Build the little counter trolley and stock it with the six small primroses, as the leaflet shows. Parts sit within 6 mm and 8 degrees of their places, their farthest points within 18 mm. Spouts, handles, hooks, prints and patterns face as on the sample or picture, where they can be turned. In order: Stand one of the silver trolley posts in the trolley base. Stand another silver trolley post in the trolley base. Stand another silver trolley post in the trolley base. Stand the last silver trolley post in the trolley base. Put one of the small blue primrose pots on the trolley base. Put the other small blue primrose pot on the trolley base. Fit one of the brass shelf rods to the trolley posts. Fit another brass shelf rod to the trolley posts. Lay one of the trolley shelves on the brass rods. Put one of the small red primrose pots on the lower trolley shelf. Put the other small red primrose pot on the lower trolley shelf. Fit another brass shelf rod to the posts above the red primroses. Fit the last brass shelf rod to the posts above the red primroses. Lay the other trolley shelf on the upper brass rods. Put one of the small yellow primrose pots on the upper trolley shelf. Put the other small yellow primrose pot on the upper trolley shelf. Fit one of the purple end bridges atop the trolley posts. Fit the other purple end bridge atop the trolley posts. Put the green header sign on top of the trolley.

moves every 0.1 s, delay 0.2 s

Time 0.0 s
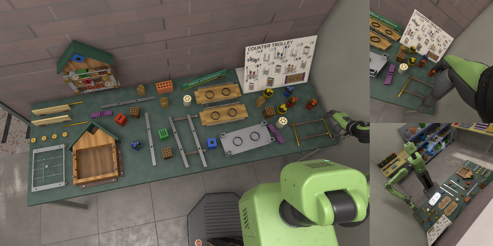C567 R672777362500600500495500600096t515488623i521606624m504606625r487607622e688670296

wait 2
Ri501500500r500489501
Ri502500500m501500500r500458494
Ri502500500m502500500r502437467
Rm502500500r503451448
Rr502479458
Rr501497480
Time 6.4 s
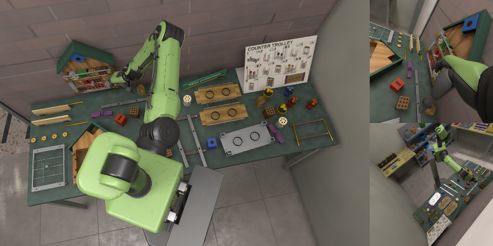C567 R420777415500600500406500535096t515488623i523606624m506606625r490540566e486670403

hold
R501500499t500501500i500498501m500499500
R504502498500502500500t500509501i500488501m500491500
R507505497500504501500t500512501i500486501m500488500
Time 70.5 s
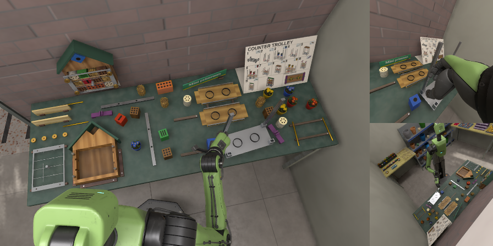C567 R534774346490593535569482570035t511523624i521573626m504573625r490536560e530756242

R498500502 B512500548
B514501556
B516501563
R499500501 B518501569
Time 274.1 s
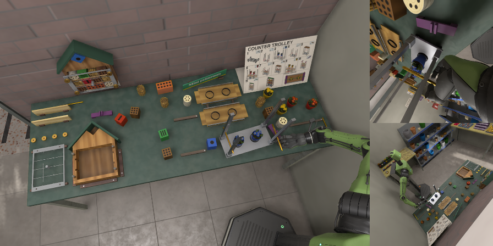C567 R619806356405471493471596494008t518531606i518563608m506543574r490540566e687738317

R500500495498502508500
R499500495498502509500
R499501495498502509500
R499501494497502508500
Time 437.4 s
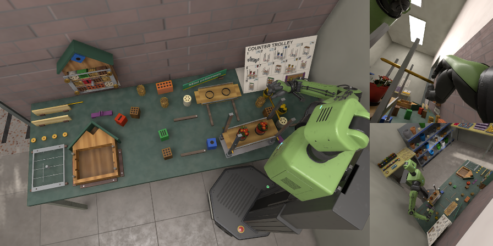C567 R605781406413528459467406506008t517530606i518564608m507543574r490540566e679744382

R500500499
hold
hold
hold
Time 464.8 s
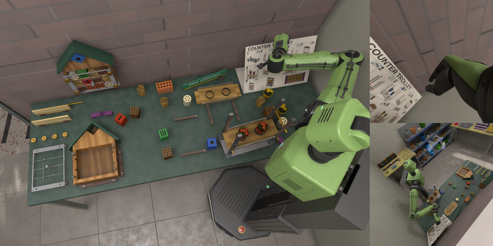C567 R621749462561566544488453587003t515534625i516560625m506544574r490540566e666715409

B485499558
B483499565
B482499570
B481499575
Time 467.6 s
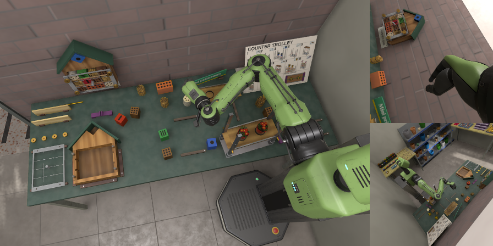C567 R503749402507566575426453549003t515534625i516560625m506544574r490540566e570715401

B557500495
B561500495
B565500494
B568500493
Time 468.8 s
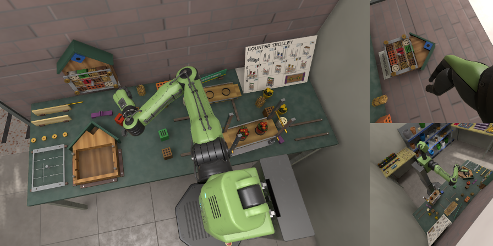C567 R427749391512566574429453553003t515534625i516560625m506544574r490540566e493715387

B571499491
B569499492
B566500493
B562500494
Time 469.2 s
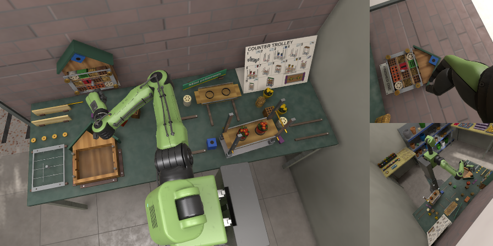C567 R400749389513566574431453555003t515534625i516560625m506544574r490540566e466715383

B559500493
B555499493
B550500494
B545500495
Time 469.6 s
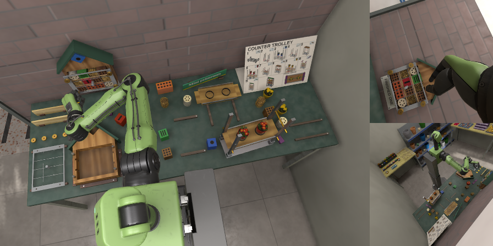C567 R376749387515566573432453556003t515534625i516560625m506544574r490540566e443715380

B540500496
B535500495
B529500497
B523500497
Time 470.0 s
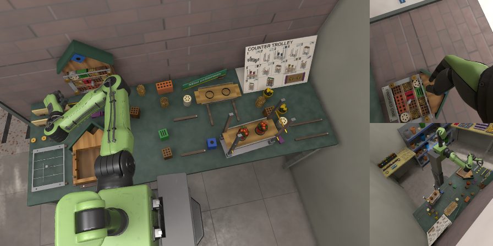C567 R359749387516566573433453557003t515534625i516560625m506544574r490540566e427715378

B516500498
B510500498
B505500499
hold
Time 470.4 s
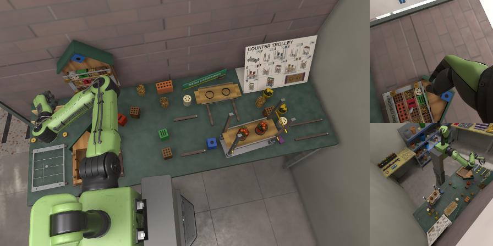C567 R350749386516566573433453558003t515534625i516560625m506544574r490540566e420715378

hold
hold
R500503500
R500508500e500509500
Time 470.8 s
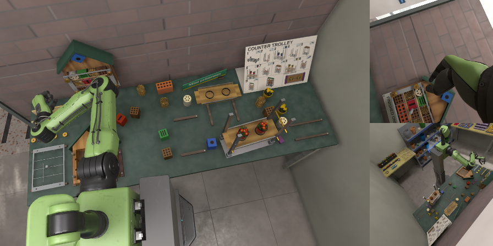C567 R350749386516566573433453558003t515534625i516560625m506544574r490540566e420715378

R500515500e500515500
R500521500e500520500
R500526499e501523500
R499528499e501524500
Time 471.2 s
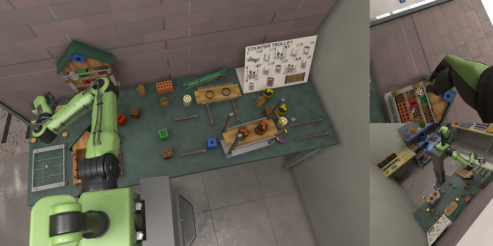C567 R350752386517566573433453558003t515534625i516560625m506544574r490540566e420718378

R499527499e501523500
R499524499e500523500
R499522499e500523500
R499523499e500523500
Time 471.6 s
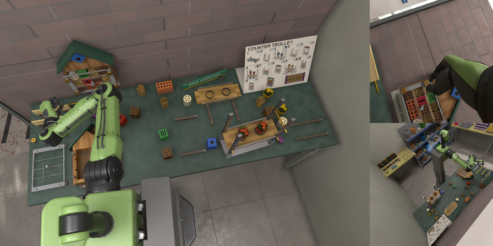C567 R351765387516567573433453557003t515534625i516560625m506544574r490540566e420731378

R499524499e500523500
R499523499e500523500
R499523499e500523500
R500522498e500523500
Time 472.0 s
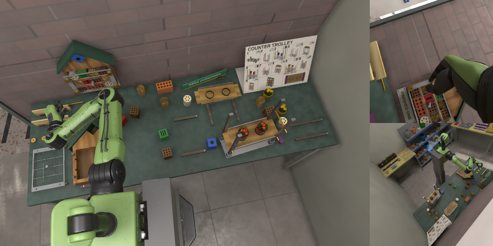C567 R350775387516567573433453557003t515534625i516560625m506544574r490540566e420741378

R500521498e500523500
R499517499e499523500
R499511500e499515500
R499504499500500500500
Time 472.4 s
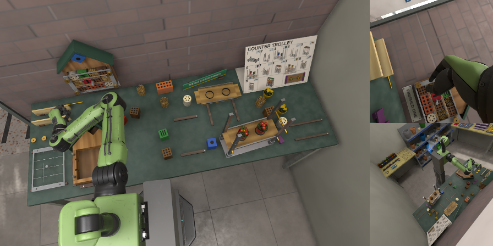C567 R351783386516566573433453557003t515534625i516560625m506544574r490540566e420749378

R500500500
R501500500
hold
hold
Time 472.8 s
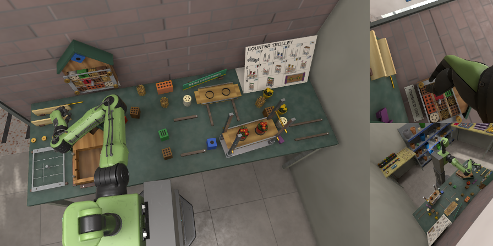C567 R350786386516566573433453558003t515534625i516560625m506544574r490540566e420753378

R497500502499501501500
R494500506498502502500
R487504514495504505500
R481508521493506507500
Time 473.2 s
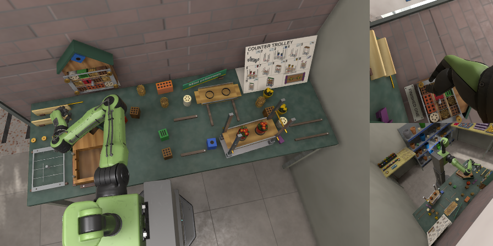C567 R349786387517567572434453559003t515534625i516560625m506544574r490540566e420754377

R476513529490507509500
R473516534489508509500
R473519537488509509500
R474521537488509508500
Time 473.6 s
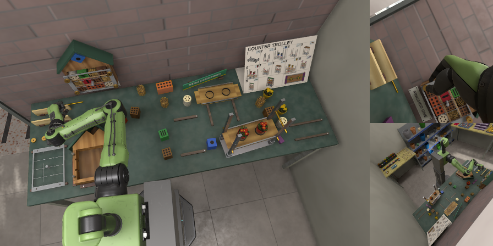C567 R341791397515577562445454570003t515534625i516560625m506544574r490540566e417765374

R478524537488508506500
R481527536488508505500
R486530534488508503500
R491532531489508501500
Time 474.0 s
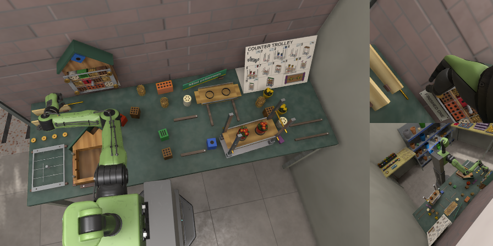C567 R332799410515587547458462583003t515534625i516560625m506544574r490540566e410773368

R497534527489507499500
R502533523490506498500
R507529518491505497500
R509523513493504497500
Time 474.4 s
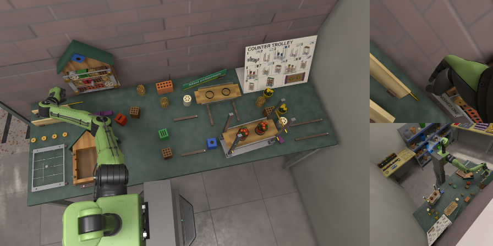C567 R328815424518595527470479593003t515534625i516560625m506544574r490540566e395776360

R508516508495503498500
R506509505497502498500
R504503502
hold
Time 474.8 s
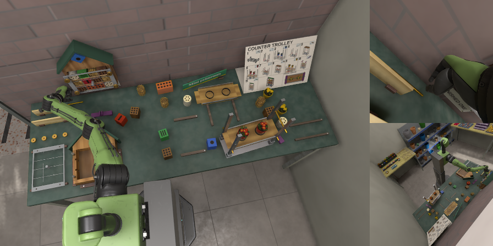C567 R331824428523596517475489596003t515534625i516560625m506544574r490540566e391775359

R501500500
hold
R500500500
hold
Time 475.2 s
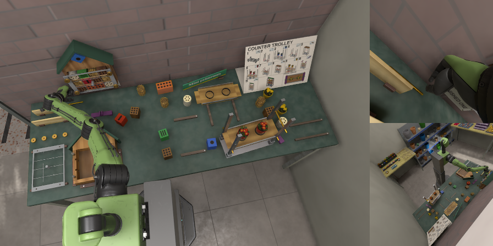C567 R332825429524596516475490596003t515534625i516560625m506544574r490540566e390774358

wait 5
R500504500
R501509500500499500500
R503517501500499501500
R504523502500499501500
R504524502499499501500
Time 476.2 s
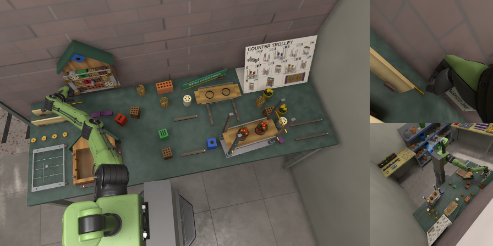C567 R332827429524596516475490596003t515534625i516560625m506544574r490540566e390775358

R503520502499499501500
R502515501500499502500
R501513500500499502500
R501511500
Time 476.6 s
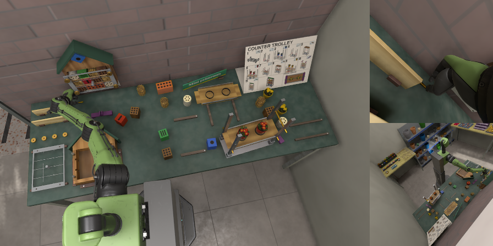C567 R334837430522596515473491596003t515534625i516560625m506544574r490540566e390777357

R500508500499500501500
R500504500
hold
R500503500
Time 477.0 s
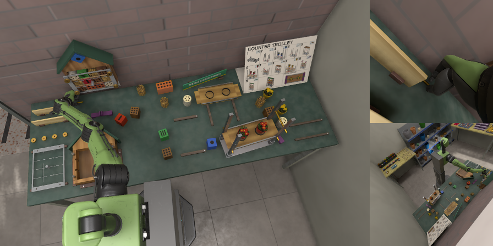C567 R334840430519597514473491596003t514534624i516560625m506544574r490540566e389777356

hold
Rt501504500i500496500
Rt502504499i501497499r500500499
Rt502509498i501493498m500500497r500500498
Rt503513496i502490496r500500497
Rm500500497r500500497
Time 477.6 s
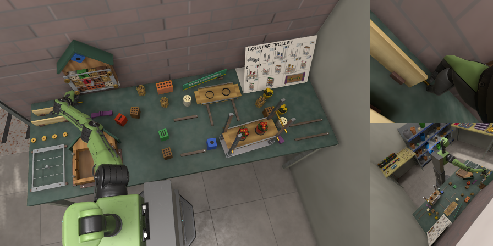C567 R334841430519597514473491596000t514536624i516557625m506544574r490540566e389777356

Rt501504499i500497499m500500497r500500497
Rm500500497r500500497
Rm500500497
Rm500500497r500501498
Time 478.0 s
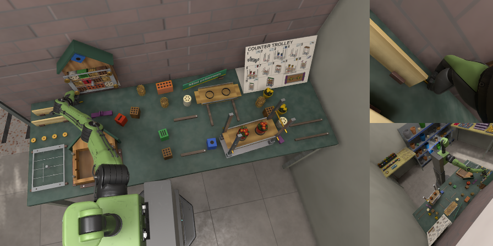C567 R334841430519597514473491596000t514540623i516554624m506544570r490540562e389777356

R501502500500500500500
hold
hold
R502502499500500499500
R505502498501501498500
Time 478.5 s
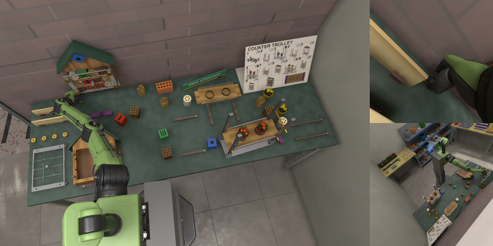C567 R334841430519597515473491596000t514540623i516554624m507544567r490541559e389778356

R508502497501501497500
R510502495501501496500
R510502494501501496500
R509502493501501496500
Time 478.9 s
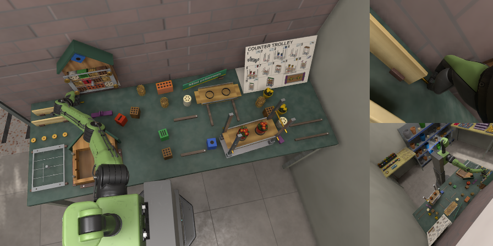C567 R336841429523596516474490596000t515540623i516555624m507544567r490541559e392779356

R509502493501501497500
R509502492501501497500
R507502493501501497500
R505502494500501498500
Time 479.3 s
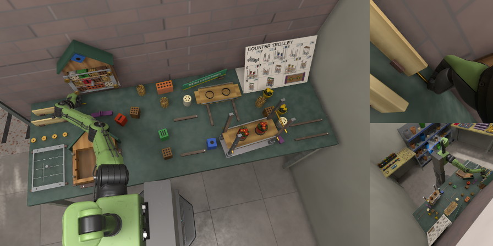C567 R340841426527595518474489596000t515540623i516555624m507544567r490541559e397782357

Rt500502499
R502502498
Ri501496499
hold
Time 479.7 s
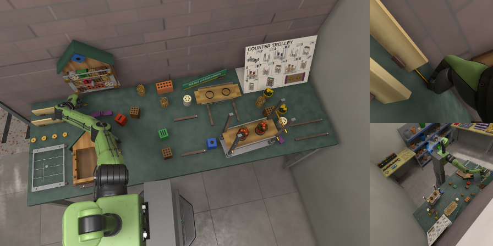C567 R341841424529594518475489596000t514540623i516555624m507544567r490541559e398783357

Rt500502500i500497499
Rt500501500i500499500
Rt500499500i500501500
Rt500498500i500502500
Rt500497500i500503500
Rt500497500
hold
Rt500496501
hold
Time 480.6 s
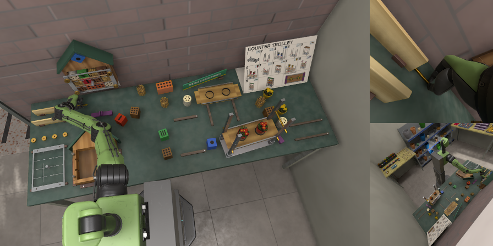C567 R341841424529594518475490596000t514539622i516558624m507544567r490541559e398783357

Rt500495501
hold
Rt500495502i499499500
Rt501495502i500499500
hold
R501501499t501494501
R500498498500500499500
R500495498
R499491498501500499500
R499488497t500500501i499502500m500500502r500499502
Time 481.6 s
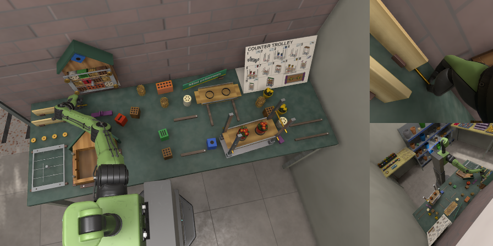C567 R341840424530594517475490596002t515534623i516558625m507544566r490541559e398783357

R497484493502500500500i499503500m500501504r500499504
R495482489t500499500i499503500r500499505
R495481487501501500500t500499500i500502501m500501503r500500504
R495481488i500502501
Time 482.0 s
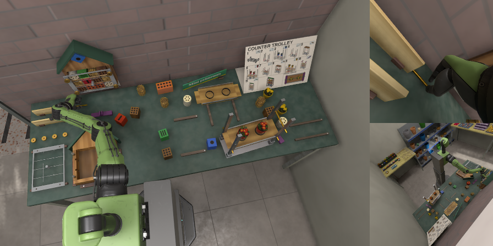C567 R340835422530593520475488596004t515533624i516560625m507544569r490540562e400782358

R496486491m500500502
R497491494500500500500r500500501
hold
R500499499m500499501
